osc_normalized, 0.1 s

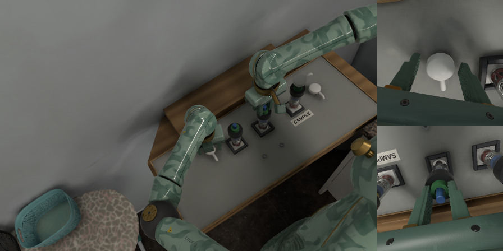R 471 -61 151, 0 1 -100, 0 100 1, 25. L 502 139 41, 0 0 -100, -34 -94 0, 58. Base. Camera 112 248 978, 48 -9 -87, -50 -84 -19

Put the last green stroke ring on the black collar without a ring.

[0.000, 0.000, 0.000, 0.000, 0.000, 0.000, 0.31, 0.001, -0.001, -0.003, 0.000, 0.000, 0.000, 0.62, 0.000, 0.000, 0.000]
